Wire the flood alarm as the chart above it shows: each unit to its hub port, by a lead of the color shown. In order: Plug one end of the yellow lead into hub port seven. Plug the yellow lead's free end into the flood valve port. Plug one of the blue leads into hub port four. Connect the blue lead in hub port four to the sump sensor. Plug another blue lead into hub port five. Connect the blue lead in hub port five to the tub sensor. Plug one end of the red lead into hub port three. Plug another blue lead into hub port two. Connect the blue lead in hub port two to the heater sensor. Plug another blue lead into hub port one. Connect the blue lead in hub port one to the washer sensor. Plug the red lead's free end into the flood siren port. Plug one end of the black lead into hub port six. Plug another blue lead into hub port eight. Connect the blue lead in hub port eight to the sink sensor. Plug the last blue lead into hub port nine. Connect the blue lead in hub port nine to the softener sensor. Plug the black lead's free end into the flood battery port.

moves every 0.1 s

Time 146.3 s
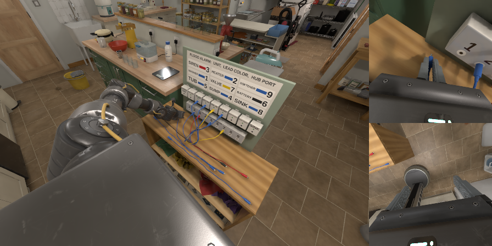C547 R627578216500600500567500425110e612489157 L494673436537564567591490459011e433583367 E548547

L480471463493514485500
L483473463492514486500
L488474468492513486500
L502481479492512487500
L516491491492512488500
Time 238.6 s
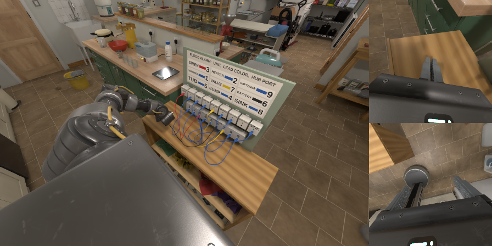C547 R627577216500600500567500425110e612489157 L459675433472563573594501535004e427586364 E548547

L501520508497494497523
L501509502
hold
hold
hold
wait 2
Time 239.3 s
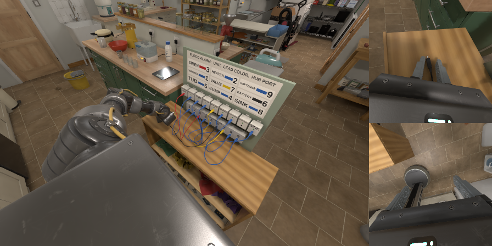C547 R627577216500600500567500425110e612489157 L459679434471564571592500538027e431590364 E548547

hold
L500502501
L500504502
L499507503
L499509502
L498509501
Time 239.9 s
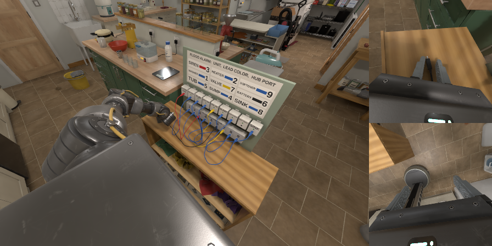C547 R627577216500600500567500425110e612489157 L459681435471564571592500538027e433591364 E548547

L499507500
L499503501
hold
L500500500
L500500500500500500473
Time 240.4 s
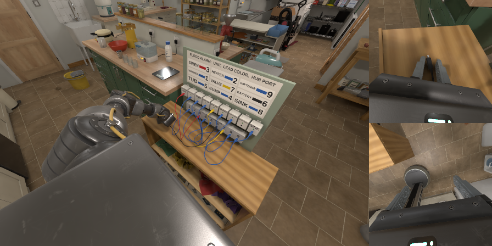C547 R627577216500600500567500425110e612489157 L459683435471564571592500538027e434592364 E548547

hold
hold
hold
hold
hold
L500499499
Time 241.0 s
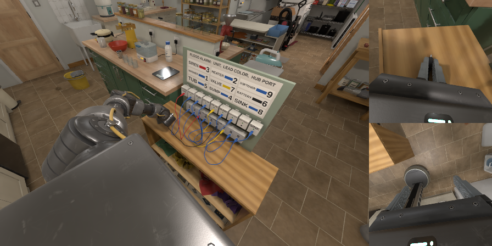C547 R627577216500600500567500425110e612489157 L459683435471564571592500538011e434592364 E548547

L501492496500501500500
L504484490500502500500
L510478477500505499500
L517476463500509499500
L525474456501512499500
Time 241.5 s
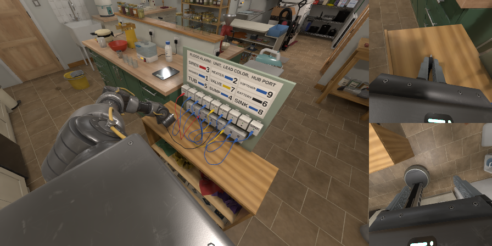C547 R627577216500600500567500425110e612489157 L462676427476564573595499532011e427587364 E548547

L531473455501514499500
L539472460500514498500
L543472465500514498500
L547472468500514497500
L548473468500514497500e509500504
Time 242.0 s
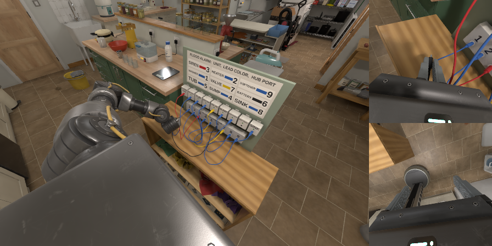C547 R627577216500600500567500425110e612489157 L481662408496564577600496509011e422582364 E548547

L549475466500514497500
L548479464500514497500
L548484462500514497500
L547487460500513496500e518529494
L549488459499514496500e518537489
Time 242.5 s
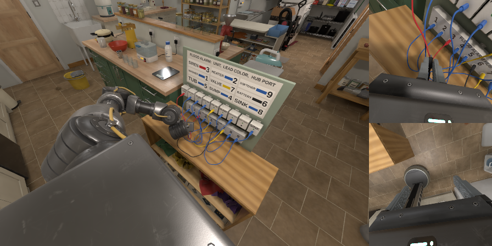C547 R627578216500600500567500425110e612489157 L505652389518564575598490485011e430589364 E548547

L548489458499514496500e517539485
L549488459499514495500e520536485
L550486460499513495500e521533486
L551484462498514495500e524530487
L551484463498514495500e528527487
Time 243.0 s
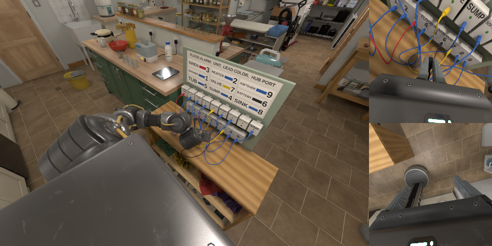C547 R627578216500600500567500425110e612489157 L529647370539564567591483463011e439608356 E548547

L553482463498515494500e531525487
L552482466497514494500e532525485
L551479477496515494500e531523483
L550477491496515494500e529515488
L543484508496513495500e514503499
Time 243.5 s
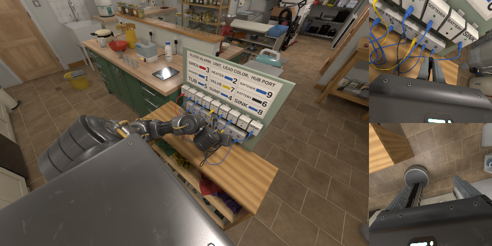C547 R627578216500600500567500425110e612489157 L554637357560562551577472443011e455619349 E548547

L535492520497511495500e501492508
L528497526498508496500e499490510
L522499524499505497500
L515500517499502498500
L507501508
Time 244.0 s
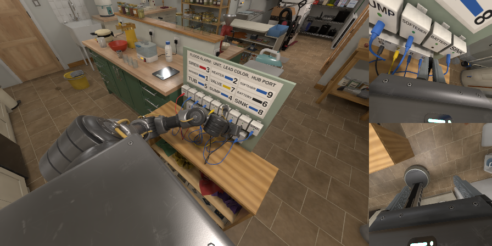C547 R627578216500600500567500425110e612489157 L568636366569560540568466435011e458616351 E548547

L502500503
hold
hold
hold
hold
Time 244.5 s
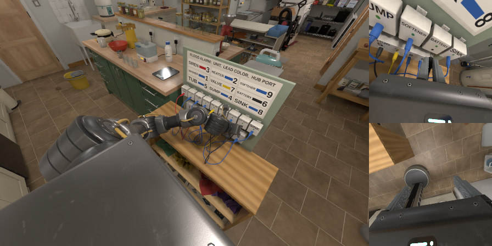C547 R627578216500600500567500425110e612489157 L568636367569560540568466435011e458616352 E548547

hold
hold
hold
hold
L502501503
L504501505
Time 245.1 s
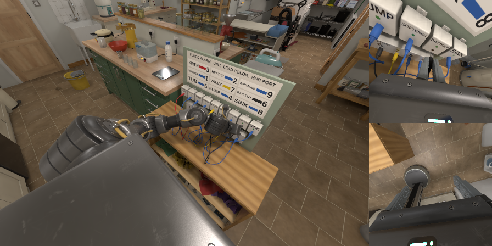C547 R627578216500600500567500425110e612489157 L569636368569560540568466435011e458616352 E548547

L507500507
L508500507
L508500508
L507500508
L507499508
